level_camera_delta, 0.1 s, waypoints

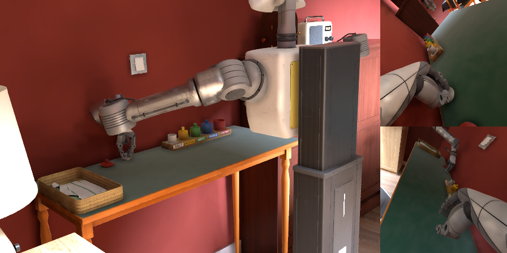R 292 449 2058, 0 100 0, -98 0 -21, 28, tips 15 28 134, 25 73 135, 7 73 135, -11 43 71. L -301 567 1844, -11 98 13, -74 0 -67, 10, tips 16 -37 134, 26 -63 135, 7 -65 135, -11 -43 71. Base. Camera 596, -1 24 97, 100 4 0

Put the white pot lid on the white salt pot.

R500500500t500500500i501501500m500500500r500500500 L500500500500500500490t500499500i500504500m499502500r500499499 B500500500
